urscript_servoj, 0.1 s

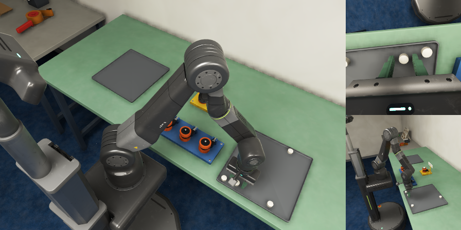R joints 52 44 99 0 37 -51, 280 -388 20, 0 0 -100, 2 100 0, 41. Torso joints 498. Base. Camera -233 -420 982, 52 35 -78, 57 -82 1
servoj([0.9084, 0.7704, 1.7275, 0.0026, 0.6426, -0.8937])
rq_move(161)
set_torso([0.498])
set_base([0.000, 0.000, 0.0000])

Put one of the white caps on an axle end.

servoj([0.9083, 0.7714, 1.7282, 0.0026, 0.6403, -0.8937])
rq_move(254)
set_base([0.000, 0.000, 0.0001])
